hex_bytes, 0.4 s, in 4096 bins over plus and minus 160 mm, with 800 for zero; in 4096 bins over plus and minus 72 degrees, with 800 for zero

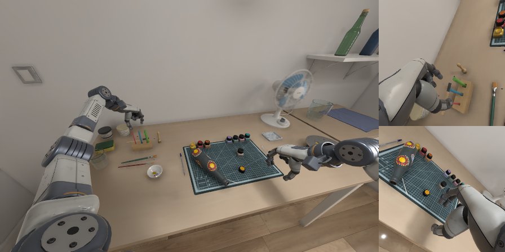R 328 394 297, 0 100 2, -30 -2 96, 50, tips 15 14 124, 24 79 125, 6 79 125, -10 40 66, -21 39 60. L -282 370 564, 1 100 0, -53 1 -85, 33, tips 15 -14 124, 14 -80 125, 6 -44 74, -10 -40 66, -22 -39 60. Camera 544, 0 56 83, 100 0 0

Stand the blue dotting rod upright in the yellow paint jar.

8008008008008008007B58008008008008008008008008008008008008008008008037F08668017FC69EC418027B380180087780180080180E80180180C800800800
